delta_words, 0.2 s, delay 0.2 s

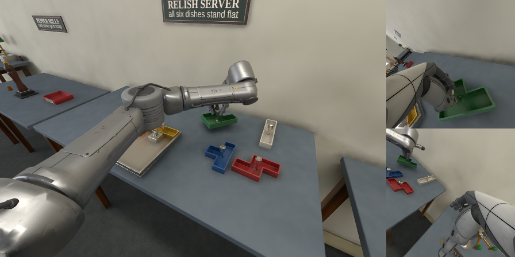R 483 175 117, 0 100 0, 26 0 97, 104, tips 9 -10 133, 25 112 135, 7 113 135, -11 113 131. L 117 385 654, 0 100 0, 56 0 -83, 13, tips 16 -35 134, 26 -64 136, 6 -64 135, -11 -59 131. Base. Head 15 36. Camera 472, 0 59 81, 100 0 0

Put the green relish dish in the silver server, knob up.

R left 1 up 1 near 1 tipaway 0 L left 77 up 66 near 20 cw 24 close 13t501480493i497513495m500507497r500499500 B500500500
